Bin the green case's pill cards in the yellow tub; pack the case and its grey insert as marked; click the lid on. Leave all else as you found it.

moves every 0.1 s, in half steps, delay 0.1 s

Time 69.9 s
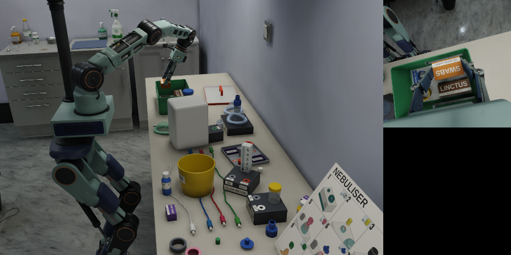C526 R461674751453588493485500599083e451594681

R500550500
R501554498
R503552500
R502544501
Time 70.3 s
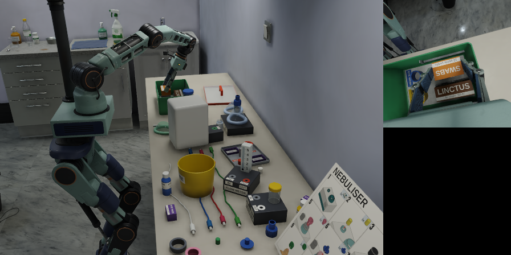C526 R461685751453588493485500599083e452598682

R499534502
R500530500
R500526500
R500518500
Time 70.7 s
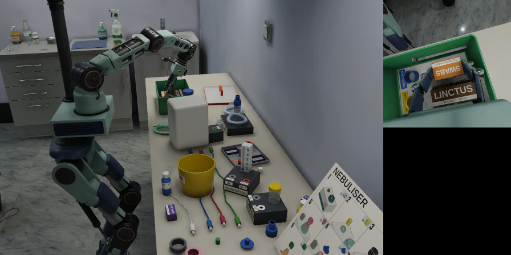C526 R461692751453588493486500599083e453602683

R500510500
R500504500
hold
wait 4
R500500500500500500518
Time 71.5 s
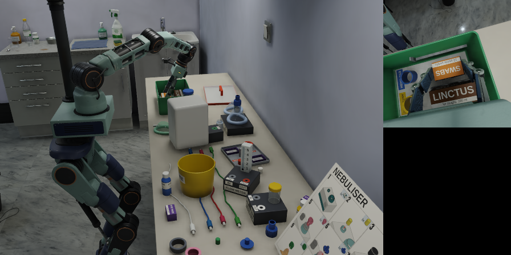C526 R461694751453588493486500599083e453604683

R500496500
R500480500
R500458500
R500434500
R500420500
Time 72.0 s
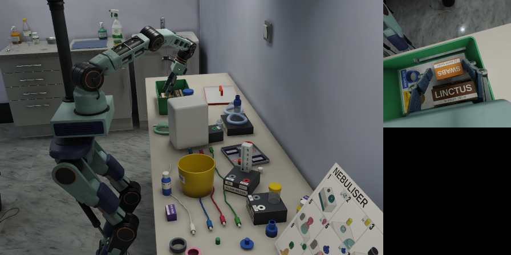C526 R461688751453588493486500599098e453601683

R500418494500502500500
R500426484499506502460e502454473
R501444459500514503460
R503464432499522504460
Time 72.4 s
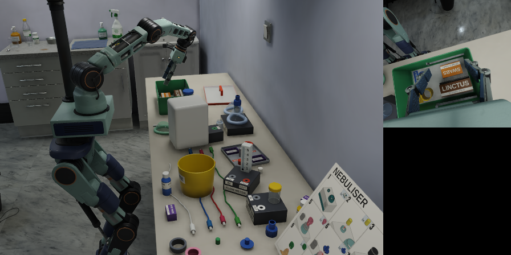C526 R461671748453588495489500599095e452591679

R502472410499530504460
R500474401500534506471
R498476394500536506500
R496478392499538507500
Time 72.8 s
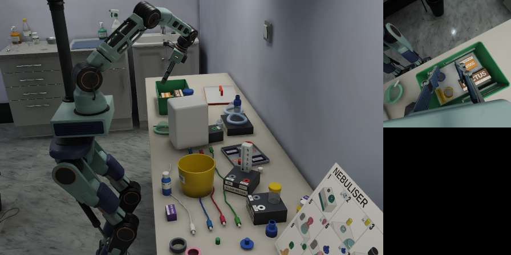C526 R461665728450586507513499599047e453571659

R495480394499538507500
R495480394500536506500
R491480393500536506500
R488482393500536506500
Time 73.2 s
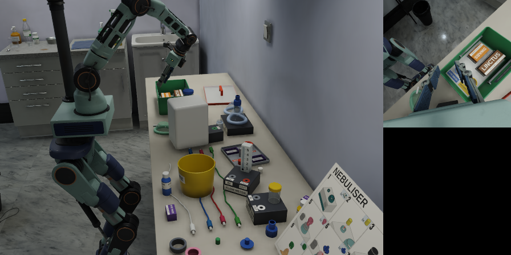C526 R460661705451584523541499591047e446555638

R485486396502536507500
R483488396503534505500
R478490395502534504500
R475492396502536504500
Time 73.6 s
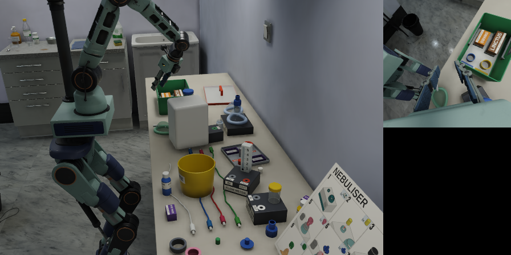C526 R457657682457582538565499576047e431544624

R471496397502536504500
R468498395503536505500
R471500397503534505500
R480500397502534504500
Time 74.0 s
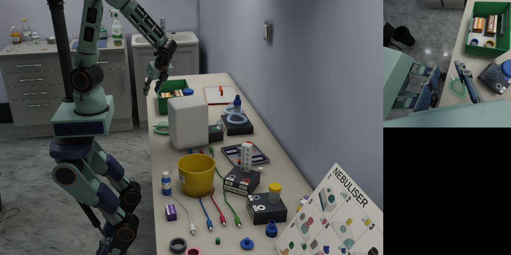C526 R450656659468579552584498555047e414537618

R487500395502534504500
R494500393502536504500
R501502393502536504500
R508502394503534503500
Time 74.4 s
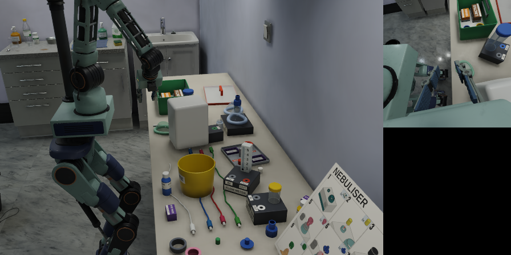C526 R448656637483577561596499529047e406536615

R516502394503534503500
R522502393503536503500
R526500394503536503500
R532500394504536501500
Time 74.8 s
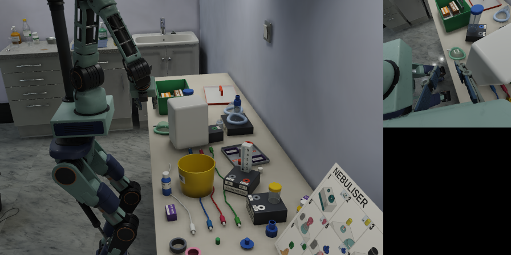C526 R452656611502574567600499498047e410538605

R535502393504536501500e519518443
R535506393503536500500
R532508394503536500500
R528512395504536498500
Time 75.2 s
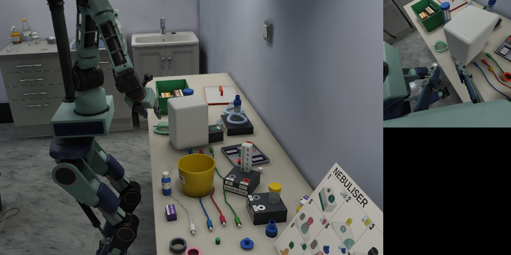C526 R459657591518572567596500474047e413541595

R525516396504538498500
R522516396503538497500
R521520395503538497500
R518522395503538497500
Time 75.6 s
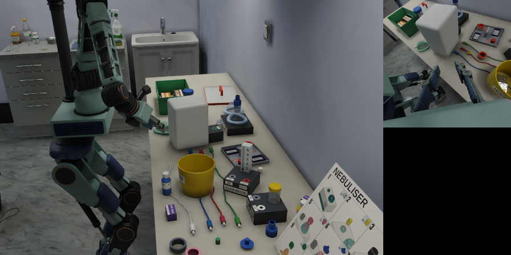C526 R464660568538569562585500448047e416547583

R515526395503538497500
R514526397503538497500
R511528397501538496500
R509528403501534496500
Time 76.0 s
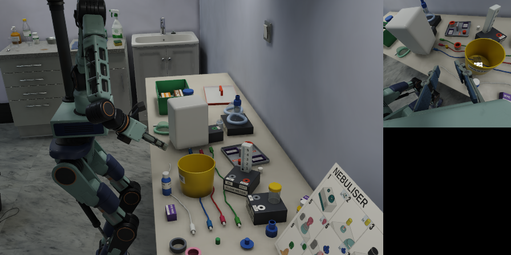C526 R467666545555567551567501426047e418554571

R507526414501530496500
R507524430500526497500
R504516451500520497500
R503510469500512497500
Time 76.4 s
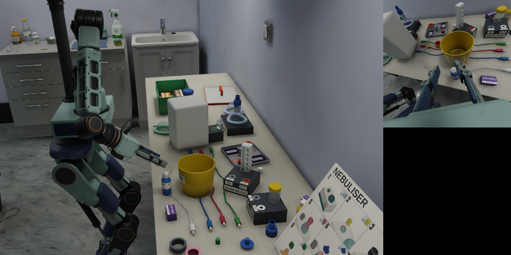C526 R468671528566565539551500414047e417562561

R501506483500506500500
hold
R500500503
hold
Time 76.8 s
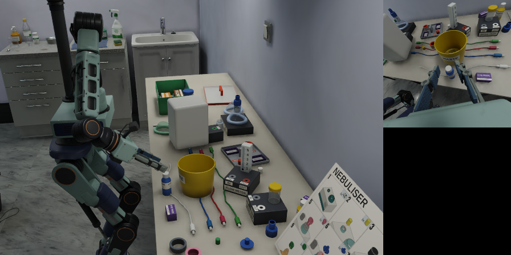C526 R468672524568564536547501412047e416564559

hold
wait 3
R506516502
R513532503
R516538506501500498500
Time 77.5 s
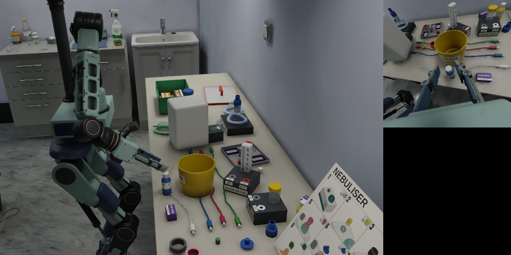C526 R469673525567564536547500412047e417564559

R515534507
R510526506
R507516504
R503508503
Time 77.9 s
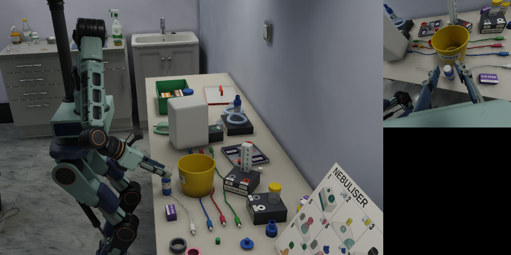C526 R472681526568564537547500412047e419568556

hold
hold
R500500500500500500470
hold
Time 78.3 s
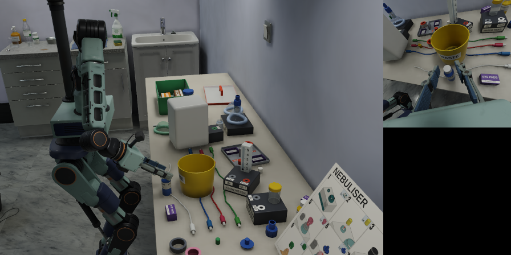C526 R472682526568564537547500412047e419569556

hold
hold
hold
hold
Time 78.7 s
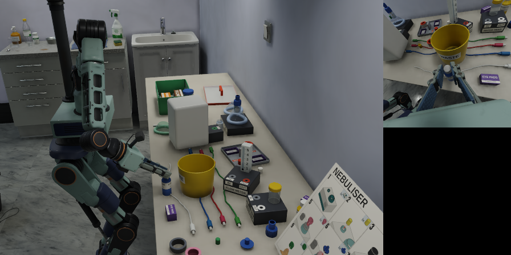C526 R472682526568564537547501412022e419569556

R500498500
R500490500500500500492
R500480500
R500468500
R500460500
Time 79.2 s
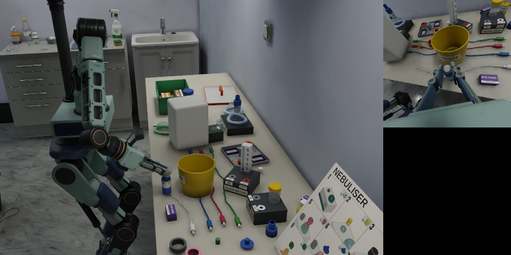C526 R472680526568564537547500412022e419567557

R500462500
R500472500
R500486500500500500500
hold
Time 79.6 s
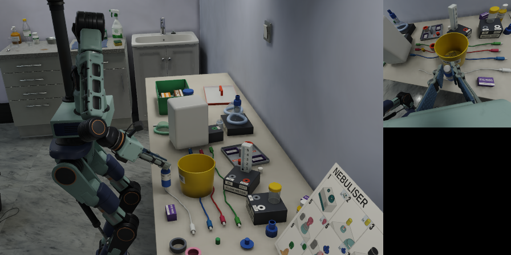C526 R472672526568564536547500412022e418563560

hold
hold
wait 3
Re526504509
Re550510516
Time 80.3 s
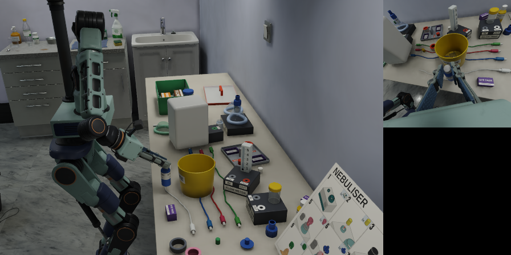C526 R472672526568564536547500412022e418563561

Re557514516
Re554516517
Re552520515
R500500503e554524517
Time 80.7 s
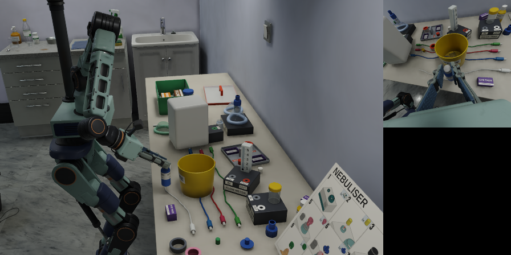C526 R472672526568564536547500412022e432567565

Re555526515
Re555532515
R500490503500498500500
R499472507500494500500
